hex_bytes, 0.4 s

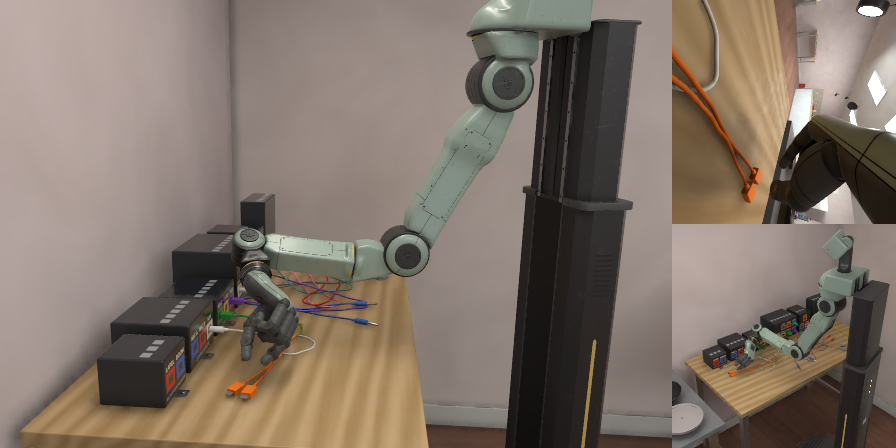R -141 460 1002, -31 61 -72, 90 -4 -42, 10, tips 20 35 148, 21 77 150, 8 52 90, -13 49 80. Base. Camera 525, 0 20 98, 100 -1 0

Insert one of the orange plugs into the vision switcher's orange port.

8377FE8327E57F97EAE86800800800800800800800800800800800800800800800
